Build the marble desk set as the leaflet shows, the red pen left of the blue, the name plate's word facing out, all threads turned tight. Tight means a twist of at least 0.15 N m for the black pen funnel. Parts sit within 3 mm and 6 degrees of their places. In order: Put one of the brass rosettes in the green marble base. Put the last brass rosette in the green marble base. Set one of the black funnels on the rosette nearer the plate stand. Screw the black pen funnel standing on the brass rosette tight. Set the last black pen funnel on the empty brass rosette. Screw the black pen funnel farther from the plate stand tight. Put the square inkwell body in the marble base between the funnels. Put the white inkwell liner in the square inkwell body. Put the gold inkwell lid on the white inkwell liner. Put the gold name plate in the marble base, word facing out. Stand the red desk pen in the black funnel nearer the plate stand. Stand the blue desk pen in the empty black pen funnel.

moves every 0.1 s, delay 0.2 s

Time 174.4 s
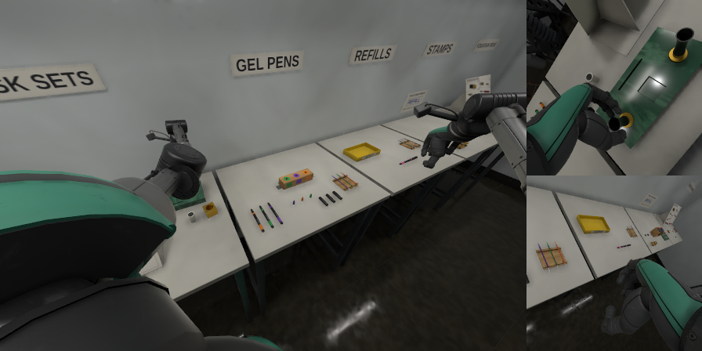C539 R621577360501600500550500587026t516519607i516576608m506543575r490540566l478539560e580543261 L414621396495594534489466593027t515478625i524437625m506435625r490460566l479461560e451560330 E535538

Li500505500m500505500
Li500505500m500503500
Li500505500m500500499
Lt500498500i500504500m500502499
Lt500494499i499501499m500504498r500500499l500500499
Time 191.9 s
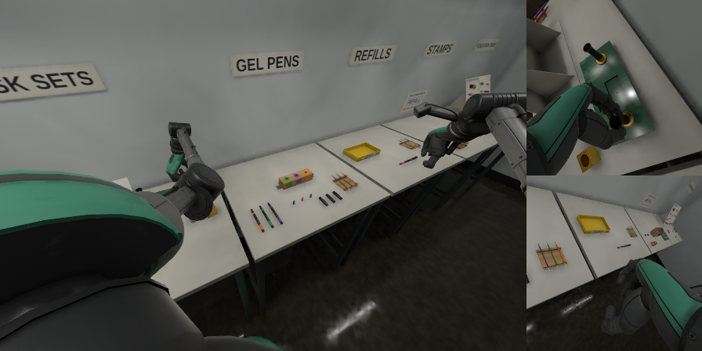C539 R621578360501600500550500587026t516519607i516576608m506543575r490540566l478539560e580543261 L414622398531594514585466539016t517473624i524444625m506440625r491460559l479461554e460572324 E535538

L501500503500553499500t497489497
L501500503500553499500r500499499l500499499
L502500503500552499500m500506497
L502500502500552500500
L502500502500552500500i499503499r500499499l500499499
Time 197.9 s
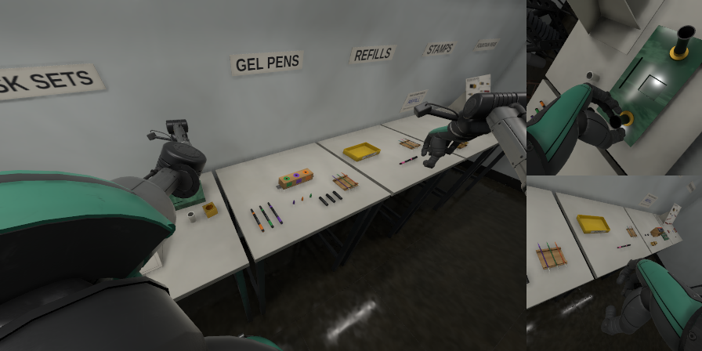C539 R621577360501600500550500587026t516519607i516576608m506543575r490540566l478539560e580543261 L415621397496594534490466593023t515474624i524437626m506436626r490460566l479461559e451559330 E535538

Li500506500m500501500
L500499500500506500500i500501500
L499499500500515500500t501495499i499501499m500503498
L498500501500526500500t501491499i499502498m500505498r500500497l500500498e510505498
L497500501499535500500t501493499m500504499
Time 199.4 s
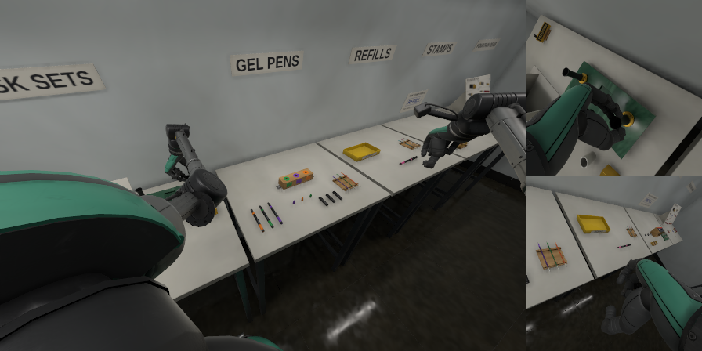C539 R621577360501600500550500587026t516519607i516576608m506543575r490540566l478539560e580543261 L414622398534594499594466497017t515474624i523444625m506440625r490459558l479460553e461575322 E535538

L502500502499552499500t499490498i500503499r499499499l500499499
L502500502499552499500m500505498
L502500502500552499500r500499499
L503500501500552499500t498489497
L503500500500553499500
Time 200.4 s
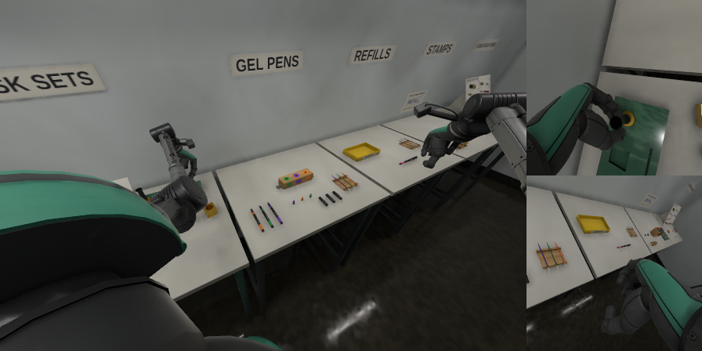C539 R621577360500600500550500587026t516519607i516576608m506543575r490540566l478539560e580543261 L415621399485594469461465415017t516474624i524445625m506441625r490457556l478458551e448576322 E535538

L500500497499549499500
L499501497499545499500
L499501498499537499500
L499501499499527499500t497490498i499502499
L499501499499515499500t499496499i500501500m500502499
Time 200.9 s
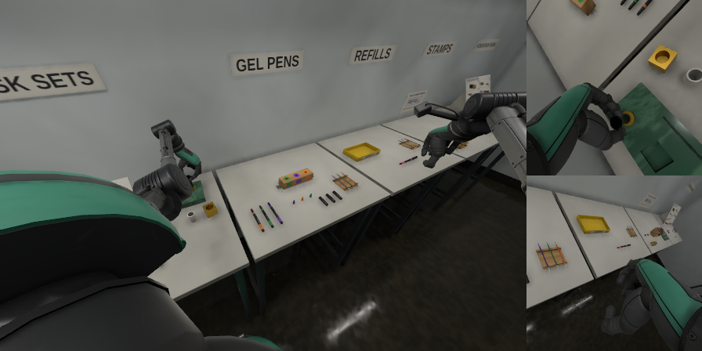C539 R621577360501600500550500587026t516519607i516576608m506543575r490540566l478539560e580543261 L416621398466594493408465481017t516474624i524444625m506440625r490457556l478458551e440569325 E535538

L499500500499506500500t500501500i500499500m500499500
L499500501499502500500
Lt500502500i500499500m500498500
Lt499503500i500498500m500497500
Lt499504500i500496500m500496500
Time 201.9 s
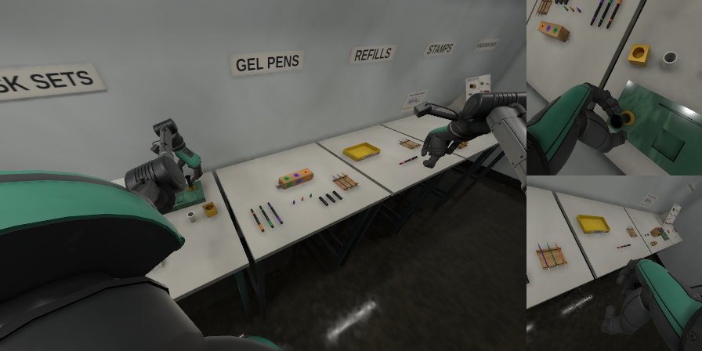C539 R621577360501600500550500587026t516519607i516576608m506543575r490540566l478539560e580543261 L416621398466594502406466507035t515480624i524430625m507431625r490458558l478459553e438565325 E535538

L500500499500499500500r500500502l500500502
L500500500500492500500r500500502
L500500502500482500500r500500502
L500499503501471501500l500500502
L500499503501461501500r500501501e513514496
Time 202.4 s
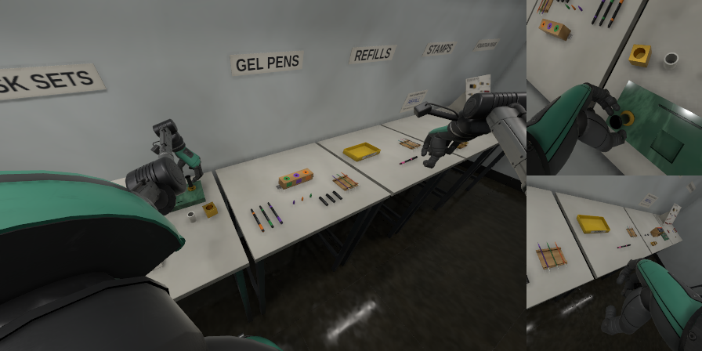C539 R621577360501600500550500587026t516519607i516576608m506543575r490540566l478539560e580543261 L416622398466594500406466502035t515478624i523428625m507429625r490459564l478460557e438566325 E535538

L499500503501454500500r500501501
L499499504501450500500l501501501
L497500503500448501500
L497500502500447501500
L497499502501447501500
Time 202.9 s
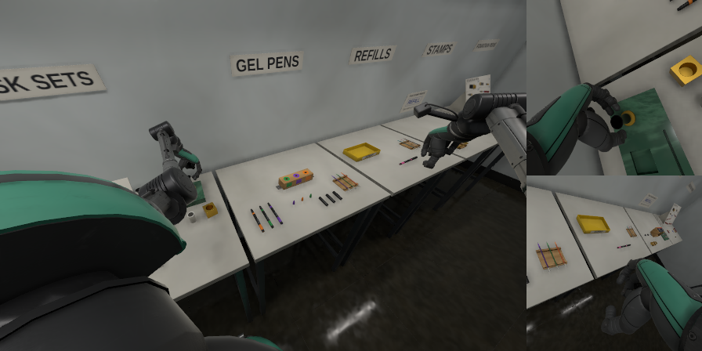C539 R621578360501600500550500587026t516519607i516576608m506543575r490540566l478539560e580543261 L416622399474594477430466438035t515478624i523428625m507429625r490460566l478461559e444573323 E535538

L496499501501447501500e521508497
L496499500501448500500
L497499500501448500500
L497499499500447501500
L497499498500447501500
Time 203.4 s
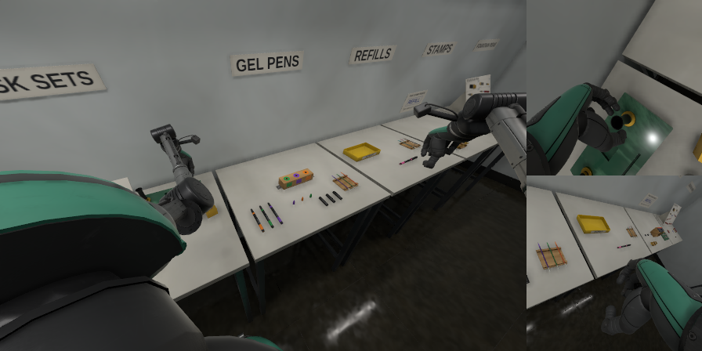C539 R621577360501600500550500587026t516519607i516576608m506543575r490540566l478539560e580543261 L414622399505594466515466407035t515478624i523428625m507429625r490460566l479461560e454579320 E535538

L498499497500448501500
L498499497500448500500
L499500497500447500500
L499500496500447501500
L500499496500447501500
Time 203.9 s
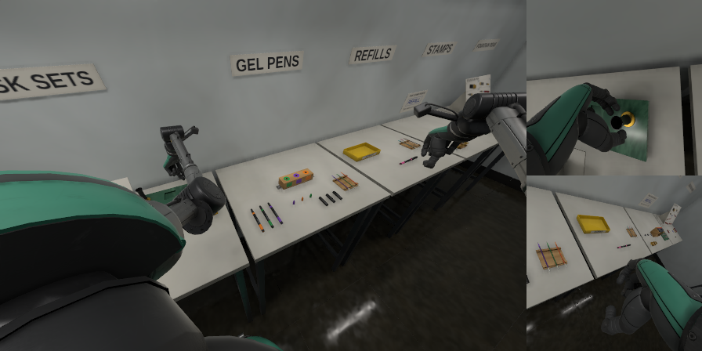C539 R621577360501600500550500587026t516519607i516576608m506543575r490540566l478539560e580543261 L414622398531594486586466462035t515478624i523428625m507429625r490460566l479461560e460577321 E535538

L501499496501447500500
L501499496501447500500
L502500496500448500500t500498500i500502500m500502500
L502499497500452500500t500496500i500504500m500505500
L502500498500457500500
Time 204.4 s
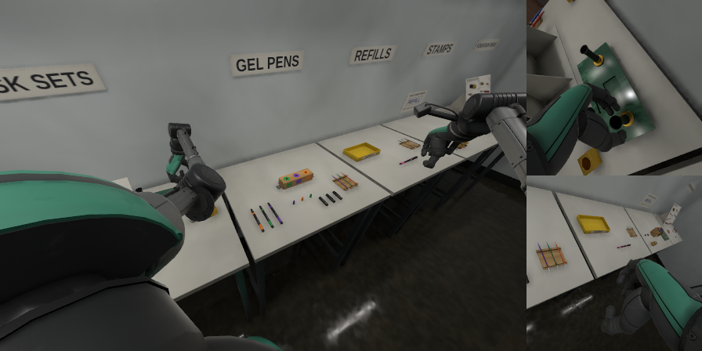C539 R621577360501600500550500587026t516519607i516576608m506543575r490540566l478539560e580543261 L414622397528594519579466551035t515478624i523428625m507429625r490460566l479461560e461570325 E535538

L502500498500466500500t500496500i500504500m500505500
L501499499500477500500t500497500i500504500m500505500
L500499499500488500500t500501500i500504500m500505500
Li500504500m500505500
Li500504500m500505500
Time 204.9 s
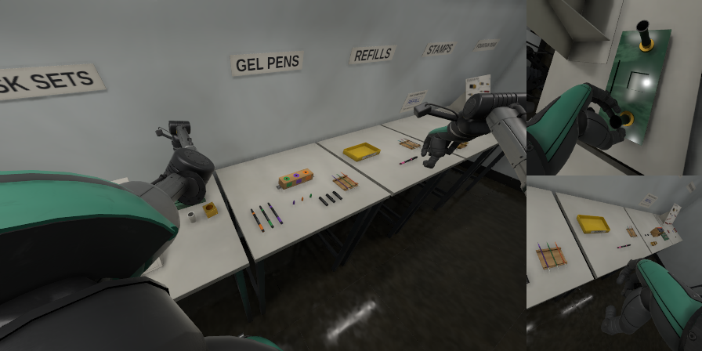C539 R621577360501600500550500587026t516519607i516576608m506543575r490540566l478539560e580543261 L415622397509594533526466590025t515474624i523434625m507436625r490460566l479461560e455562329 E535538

Li500504500m500505500
Li500504500m499500500
Li500504500m500499499
Li500504500
Li500504500
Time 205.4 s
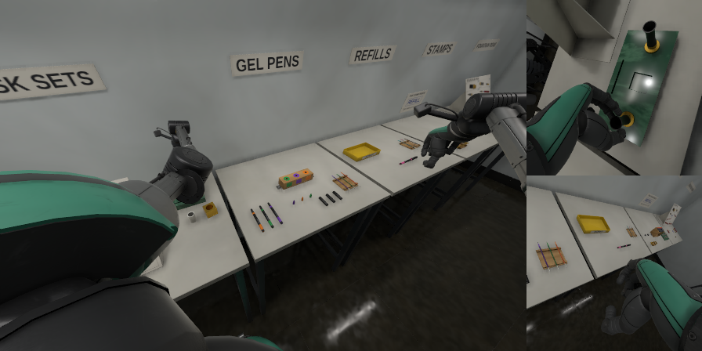C539 R621577360501600500550500587026t516519607i516576608m506543575r490540566l478539560e580543261 L414622397508594533523466591021t515476624i523440625m506440626r490460566l479461560e454562329 E535538

Li500505500
Lt500496500i500501500m500501500
Lt500492499i499502499m500503499r500499498l500499498
L501500500500501500500t500494499m500502499r500500497l501500497
L500500500500508500500t500493499i499503499m500503499
L499500501500518500500t501492499i499504499m499504499r500500497l500500497
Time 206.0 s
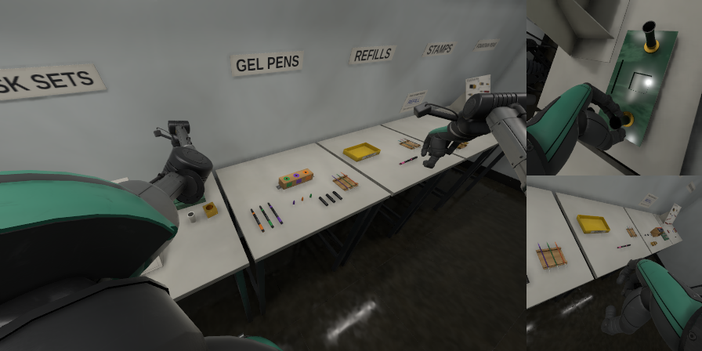C539 R621577360501600500550500587026t516519607i516576608m506543575r490540566l478539560e580543261 L414622397508594533523466591018t515475624i524444626m507440625r490460566l479461559e454562329 E535538

L498499501500530500500t500491498i499505498m499505499r500500497l500500497e512509496
L498500502500540500500r500500497
L498500503500547500500t499490498i499505498m500505498r500500497l501499498
L499500503499552500500t499489497m500505498l501499498
L499500504499554500500t498488497r500499497l500499498
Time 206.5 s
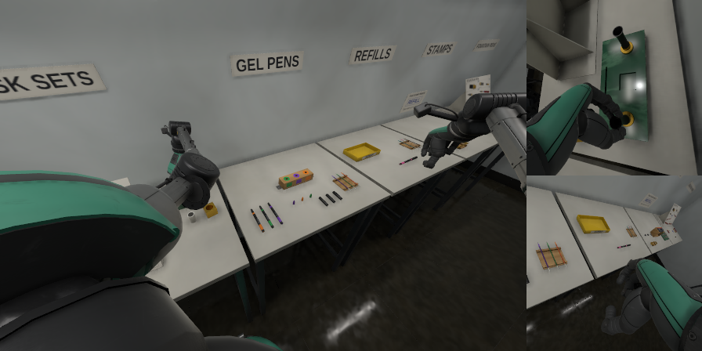C539 R621577360501600500550500587026t516519607i516576608m506543575r490540566l478539560e580543261 L414622397521594527559466573016t516473624i523444625m506440625r490460561l479461555e459566327 E535538

L500500504500555500500m500506498l500499498
L500500504500555500500
L501500503500555500500
L501500503500554499500t497489497r499499499l500499499
L502500503499554499500e494505497
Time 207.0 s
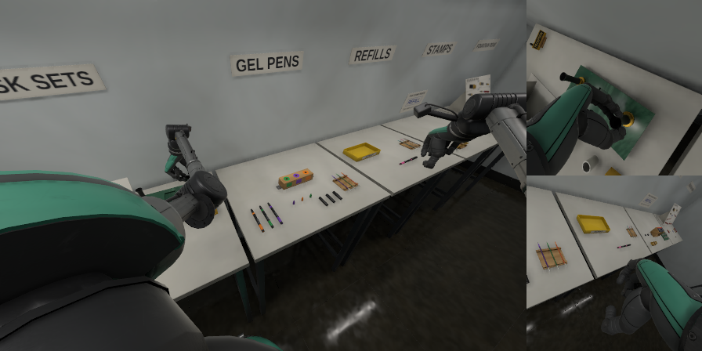C539 R621578360501600500550500587026t516519607i516576608m506543575r490540566l478539560e580543261 L414622398533594496594466490016t516473624i523444625m506440625r490459557l479459552e461576322 E535538

L502501502500555500500
L503501502500555499500i500504499r500498499
L503500501499554499500
L502500500499554499500
L502501500500554499500
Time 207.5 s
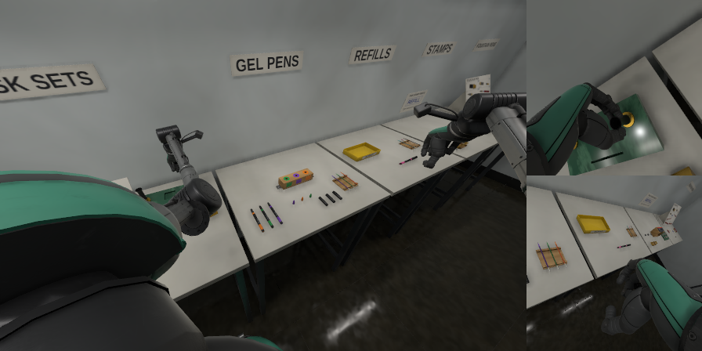C539 R621577360500600500550500587026t516519607i516576608m506543575r490540566l478539560e579543261 L415622399513594469540466415016t516474624i523445625m506441625r490458556l478458551e457579320 E535538

L502501499500554499500
L502500498499555499500t496487497i499502499
L501501498499554499500
L500501498499550499500e484483507
L499501498499544499500
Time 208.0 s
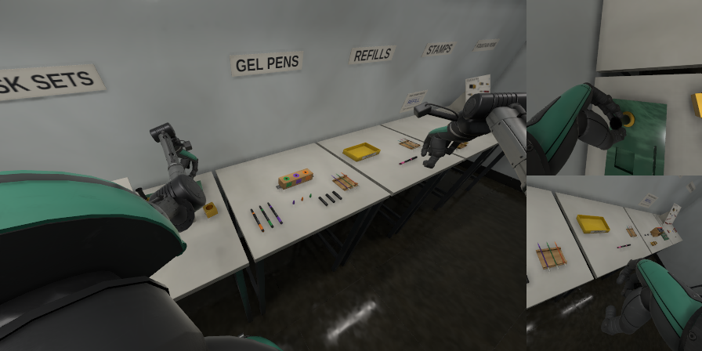C539 R621577360500600500550500587026t516519607i516576608m506543575r490540566l478539560e579543261 L416622399480594472448465422016t516474624i524445625m506441625r490457556l478458551e447576322 E535538

L499501499499534499500
L498501499499524499500
L498501500499513499500
hold
Lt495488496m500506497
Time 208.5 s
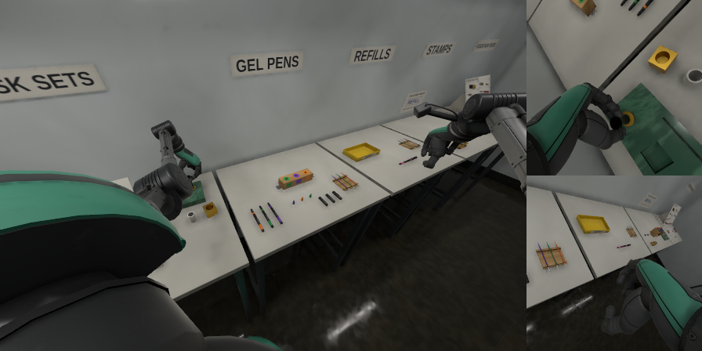C539 R621577360501600500550500587026t516519607i516576608m506543575r490540566l478539560e579543261 L416622398467594492409466477016t516474625i523445625m506441625r490457556l478458551e441569325 E535538

hold
Lt496491497i500502499m500504498
Lt499497500i500501500m500502500
Lt500501500i500499500m500500501
L499501502500500501500t500501500i500499500m500499500
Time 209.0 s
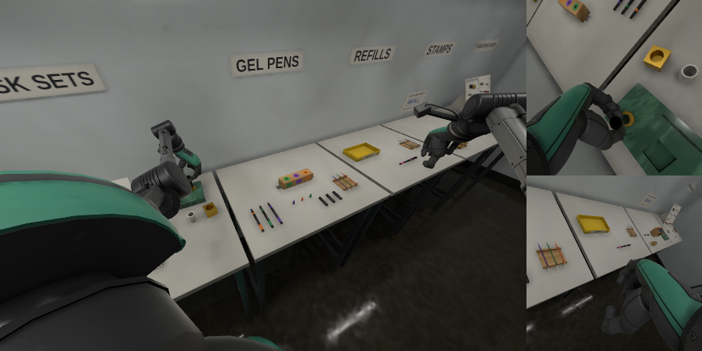C539 R621577360501600500550500587026t516519607i516576608m506543575r490540566l478539560e580543261 L416622398467594493408466481017t516474624i524444625m506440625r490457556l478458551e440569325 E535538

Lt500502500i500498500m500498500
Lt500502500i499498500m500497500
Lt500505500i500493500m500492500r500501501l500501501
Lt499506500i500485500m500490500r500501502
Lt499503500i500486500r500502506l501502505
Lt499499500i500493500m500496500r500501504l500501504
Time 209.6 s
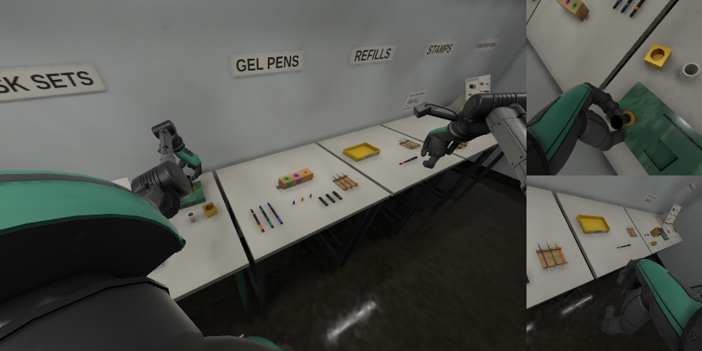C539 R621577360501600500550500587026t516519607i516576608m506543575r490540566l478539560e580543261 L416622398466594493408465481024t516477624i524440625m506436625r490457556l478458551e440568325 E535538

L500499499500498500500t500497500r500501507l500501503
L500499500500491500500l501502503
L500500501500483500500i500501500l501501503
L499500502500472500500t500499500r500500502
L499500503501463500500
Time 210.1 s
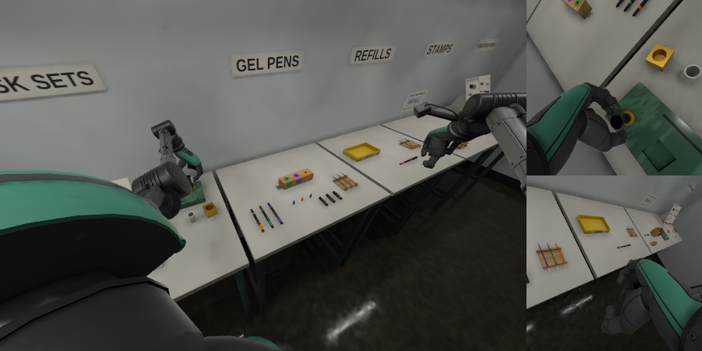C539 R621577360501600500550500587026t516519607i516576608m506543575r490540566l478539560e580543261 L416622398466594491410465475035t515479624i524428625m506429625r490460564l478461556e441569324 E535538

L498499503501456500500l500500501
L497499502501452500500e518512496
L497499502500453501500
L498499501500458501500
L498499501501467501500
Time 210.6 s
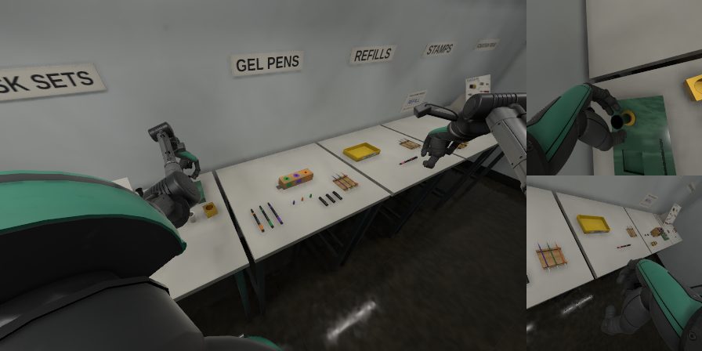C539 R621577360501600500550500587026t516519607i516576608m506543575r490540566l478539560e580543261 L415622399481594472448466422034t515478624i524429625m506429625r490460566l479462559e447575322 E535538

L499500501501477500500
L499500500500488500500
hold
hold
hold
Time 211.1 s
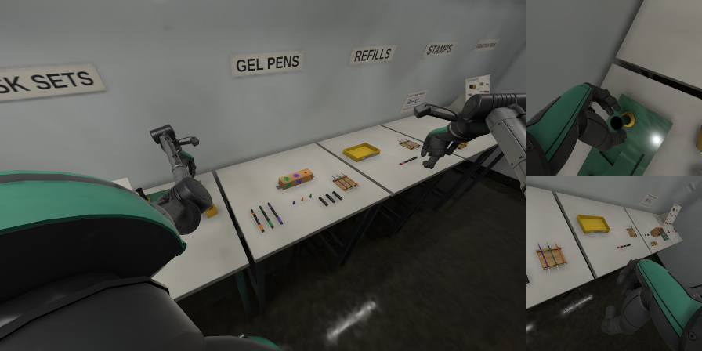C539 R621578360501600500550500587026t516519607i516576608m506543575r490540566l478539560e580543261 L415622399498594466496466406034t515478624i524429625m506429625r490460566l479462559e452578321 E535538

L501500497
L501500495t500497500i500503500m500503500
Lt500495500i500505500m500505500
Lt500495500i500505500m500505500
Lt500495500i500505500m500505500
Lt500496500i500505500m500505500
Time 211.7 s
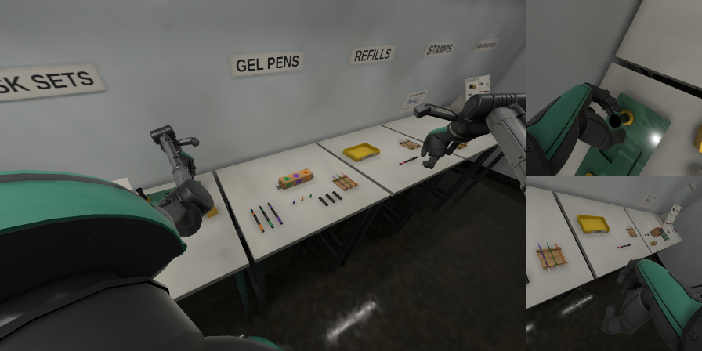C539 R621578360501600500550500587026t516519607i516576608m506543575r490540566l478539560e580543261 L415622398498594466496466406029t515475624i524431625m506431625r490460566l479462559e453579320 E535538

Lt499496500i500505500m500505500
Lt499501500i500505500m500505500
Li500505500m500501500
Lt500498499i500502499m500501499
Lt501487497i499504499m500505498r500500499l500499500
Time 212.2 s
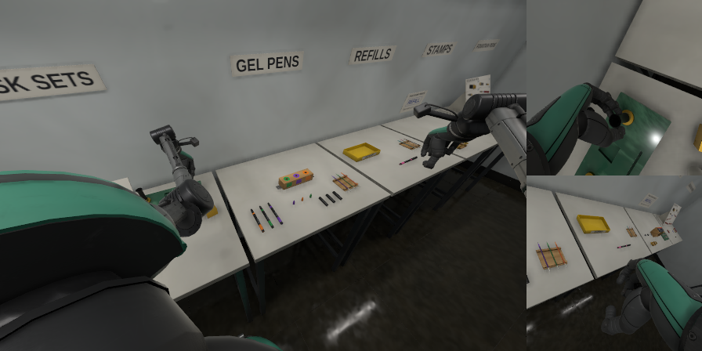C539 R621578360501600500550500587026t516519607i516576608m506543575r490540566l478539560e580543261 L415622398498594466496466406019t515472625i524439626m506437626r490460566l479462559e453579320 E535538

Lt502479494i498507497m500509496r500500497l501499498
Lt501482495m500508497
Lt501481494i498508497m499510496r500500497l501499497
Lr500500497
Lt502481494r500500497l500500498
Lr500500497l500500498
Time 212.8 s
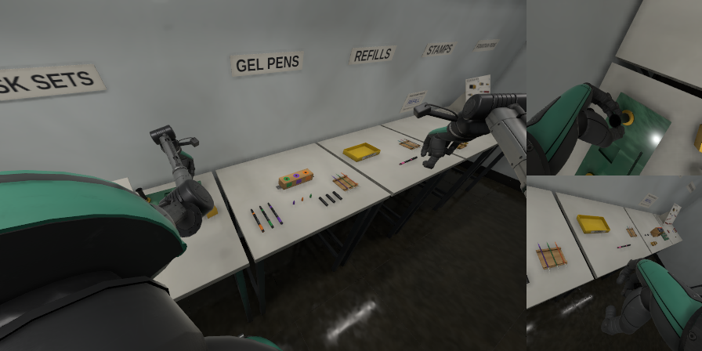C539 R621578360501600500550500587026t516519607i516576608m506543575r490540566l478539560e580543261 L415622398498594466496466406016t515470624i523440625m506438625r490459563l479460556e453579320 E535538

hold
L499499500499501500500r500499497l500499498
L500499499499508500500
L500500499499517500500
L501500499499527500500r500499498l500499498
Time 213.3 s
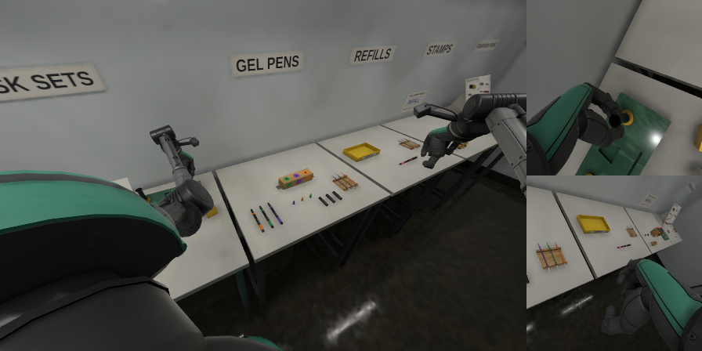C539 R621578360501600500550500587026t516519607i516576608m506543575r490540566l478539560e580543261 L415622398497594466493466406016t515470624i523440625m506438625r490459559l479459553e453579320 E535538

L501500498499536500500t500479493i499509497m500511496
L502500498499543500500t499481494i499508497m500509496
L502500497499547499500t499480493i499509497m500511495r499499499
L502500496499545499500t500477492i498510497m500512495e487487507
L501500496499540500500t499480493i498509497m500510496
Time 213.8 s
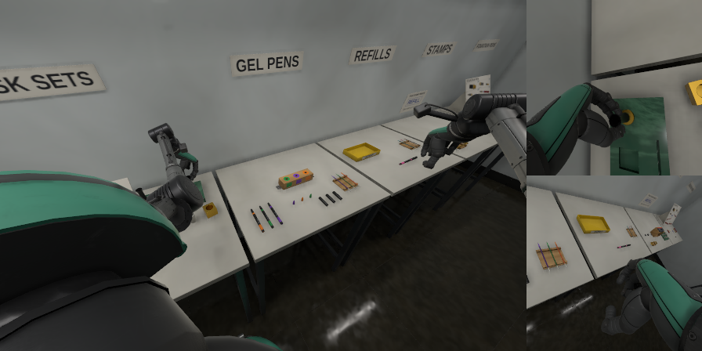C539 R621578360501600500550500587026t516519607i516576608m506543575r490540566l478539560e580543261 L415622398477594474440465428016t516470624i524440625m505438625r490458556l478458551e447577321 E535538

L501500496498531500500t499478492i498511496m501512495
L501500496498522500500t499475491i498512496
L501500497499512500500t498475491
hold
Lm500512494
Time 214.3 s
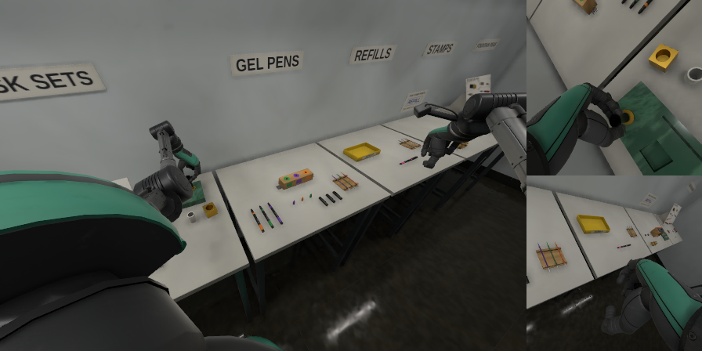C539 R621578360501600500550500587026t516519607i516576608m506543575r490540566l478539560e580543260 L415622397467594492410466474015t518469624i524440625m506438625r490457556l478458551e441571323 E535538

hold
Lt497481494i498509497m500510496
Lt499494498i499503499m500503499
Lt500501500i500499500m500499500
Lt500501500i500498500m501498500
Lt500501500i500498500m501498500
Lt500502500i500497500m500498500
Lt500505500i500493500m500494500r500501501l500501501
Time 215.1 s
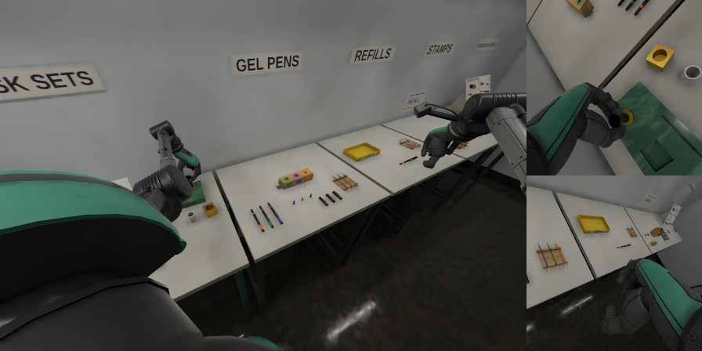C539 R621578360501600500550500587026t516519607i516576608m506543575r490540566l478539560e580543261 L415622397467594492409466475018t517471625i524439625m505437625r490457556l478458551e441571324 E535538

Lt499507500i500491500m500491500r500503503
Lt498505500m501493500r500502506l501502505
Lm501497500r500501504l501501504
Li500499500m501500500r500500503
Lm500501500r500500502l501501503
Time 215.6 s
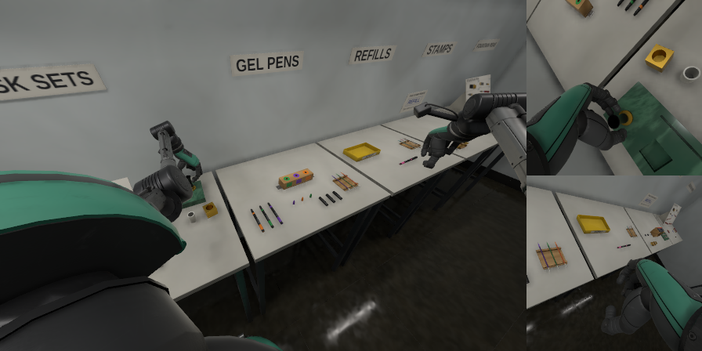C539 R621577360501600500550500587026t516519607i516576608m506543575r490540566l478539560e580543261 L415622397466594491409465476034t516477625i524430625m506428625r490460559l478460553e441571324 E535538

L500499500500499500500r500500502
L500499500500492500500r500500502l500501503
L500499501500483500500r500500502
L499500502500472500500r500500502
L498500502501464500500r500500502
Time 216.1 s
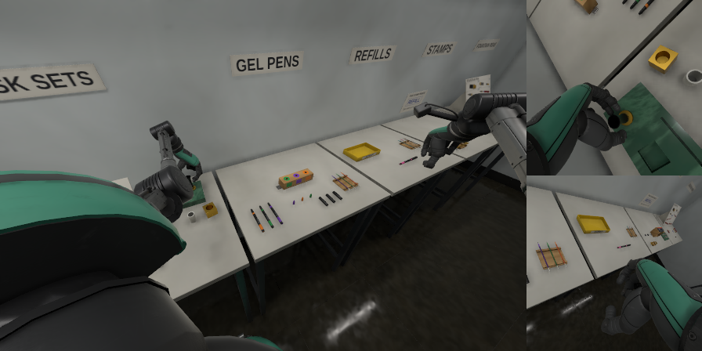C539 R621577360501600500550500587026t516519607i516576608m506543575r490540566l478539560e580543261 L415622397467594488412465468035t515478625i524429625m506428625r490460564l479461558e441571323 E535538

L498499502501460500500
L498499502500461501500
L498500502500468501500e513506498
L499500501501478500500
L499499500501489500500
